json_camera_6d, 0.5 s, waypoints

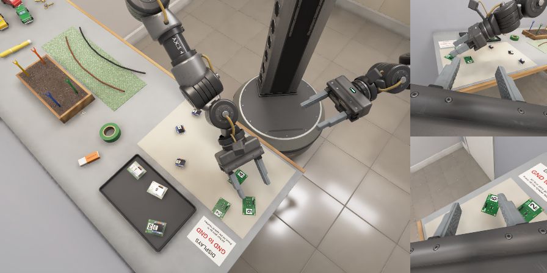R 126 130 680, 42 89 17, -88 44 -18, 65. L 276 -54 671, -89 45 5, -36 -76 54, 63. Camera 1556, -4 -45 -89
{"right": {"position": [0.126, 0.130, 0.680], "rotation": [0.237, 0.074, -0.969, -0.878, 0.444, -0.181], "gripper": 0.065}, "left": {"position": [0.276, -0.054, 0.671], "rotation": [-0.279, -0.461, -0.842, -0.361, -0.762, 0.537], "gripper": 0.063}}

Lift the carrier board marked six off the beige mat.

{"right": {"position": [0.122, 0.144, 0.682], "rotation": [0.027, 0.089, -0.996, -0.993, 0.117, -0.017], "gripper": 0.065}, "left": {"position": [0.275, -0.054, 0.671], "rotation": [-0.281, -0.460, -0.842, -0.361, -0.762, 0.537], "gripper": 0.063}}
